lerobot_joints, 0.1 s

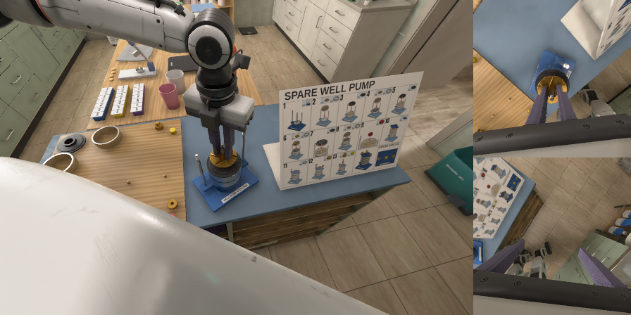R joints 148 70 -115 100 -65 115 -119, 360 -399 1201, 0 0 -100, -48 -88 0, 128. L joints 113 43 -112 119 102 -77 70, 386 170 985, 0 0 -100, -2 -100 0, 21. Torso joints 398. Base. Head 23 54. Camera 137 28 1357, 54 23 -81, 39 -92 0
{"right_j1.pos": 147.7, "right_j2.pos": 69.6, "right_j3.pos": -115.2, "right_j4.pos": 100.3, "right_j5.pos": -65.2, "right_j6.pos": 115.5, "right_j7.pos": -119.5, "right_grip.pos": 100, "left_j1.pos": 112.9, "left_j2.pos": 43.4, "left_j3.pos": -112.4, "left_j4.pos": 118.9, "left_j5.pos": 101.9, "left_j6.pos": -76.8, "left_j7.pos": 69.9, "left_grip.pos": 17, "t1.pos": 398.4, "forward.pos": 0.0, "left.pos": 0.0, "turn_left.pos": 0.0, "pan.pos": 22.8, "tilt.pos": 54.4}

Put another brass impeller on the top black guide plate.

{"right_j1.pos": 147.7, "right_j2.pos": 69.7, "right_j3.pos": -115.2, "right_j4.pos": 100.3, "right_j5.pos": -65.2, "right_j6.pos": 115.5, "right_j7.pos": -119.5, "right_grip.pos": 100, "left_j1.pos": 111.7, "left_j2.pos": 43.2, "left_j3.pos": -113.1, "left_j4.pos": 119.4, "left_j5.pos": 99.9, "left_j6.pos": -75.8, "left_j7.pos": 70.9, "left_grip.pos": 10, "t1.pos": 398.6, "forward.pos": 0.0, "left.pos": 0.0, "turn_left.pos": 0.0, "pan.pos": 22.7, "tilt.pos": 54.3}
